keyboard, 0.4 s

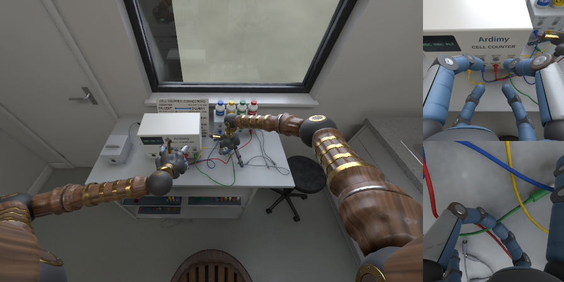R 106 897 647, 0 100 0, 79 0 62, 0, tips 0 -7 162, 130 0 170, 1 10 162, -130 0 170. L -167 680 479, 1 58 82, 71 -58 40, 56, tips 0 38 179, 38 0 179, 0 -38 179, -38 0 179. Base. Head 0 50. Camera 1744, 0 77 64, 100 0 0

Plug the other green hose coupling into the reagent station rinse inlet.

R> d7 r11 s53 q2 index -3 0 2 ring 5 0 3
